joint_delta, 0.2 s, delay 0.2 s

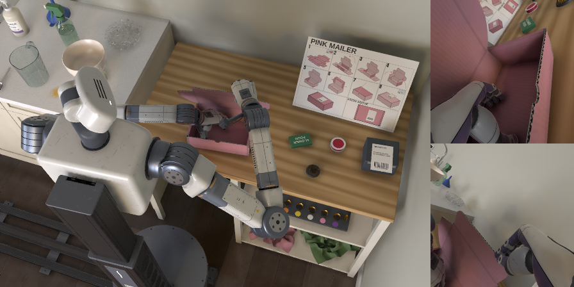R joints -14 51 22 133 70 -47 -10, 468 -288 1098, 51 23 -83, 70 45 55, 0, tips 14 47 122, 21 52 126, 5 52 124, -13 47 122, -28 49 109. L joints 46 0 -83 78 22 -57 41, 468 -185 817, 1 0 -100, -73 69 -1, 73, tips 15 -3 124, 22 -91 125, 4 -93 125, -13 -91 121, -28 -93 108. Torso joints 769. Base. Camera -503 -559 2399, 49 19 -85, 26 -96 -7

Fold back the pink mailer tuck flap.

R487490482482511531438501t506529484i497478490m500493496r500500500l500500500 L495498497487503506499501t504502501i500500501m500500501r500500500l500500500 T499 B500500500
